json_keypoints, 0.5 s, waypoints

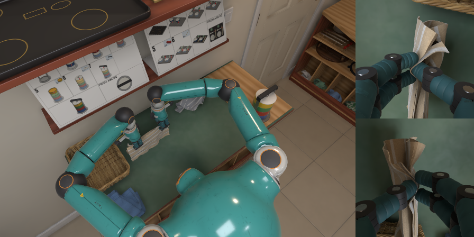R 497 -56 191, 0 0 -100, -98 -18 0, 0, tips 0 -6 146, 12 8 147, -12 7 148. L 472 97 191, 0 0 -100, 98 19 0, 0, tips 0 6 145, 12 -4 147, -12 -5 147. Base. Camera -72 187 1148, 48 -29 -83, -55 -84 -3
{"right": {"points": [497.0, -56.0, 310.5, 506.3, -54.3, 190.5, 486.7, -58.0, 190.6], "thumb": [0.0, -6.2, 146.0], "index": [11.5, 8.2, 147.0], "middle": [-11.5, 6.6, 147.8]}, "left": {"points": [471.6, 97.7, 310.6, 481.9, 99.3, 190.6, 462.2, 95.5, 190.5], "thumb": [0.0, 5.6, 145.3], "index": [11.5, -4.1, 146.6], "middle": [-11.5, -4.6, 147.3]}, "base": [0.0, 0.0, 0.000]}

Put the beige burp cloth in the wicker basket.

{"right": {"points": [496.9, -55.3, 310.6, 506.4, -54.1, 190.6, 486.7, -57.7, 190.7], "thumb": [0.0, 26.0, 124.4], "index": [11.5, -16.4, 133.3], "middle": [-11.5, -21.0, 132.1]}, "left": {"points": [471.6, 98.8, 310.5, 481.8, 100.3, 190.6, 462.2, 96.5, 190.5], "thumb": [0.0, -24.2, 125.1], "index": [11.5, 20.0, 132.4], "middle": [-11.5, 21.3, 132.1]}, "base": [-6.7, 81.1, 0.000]}
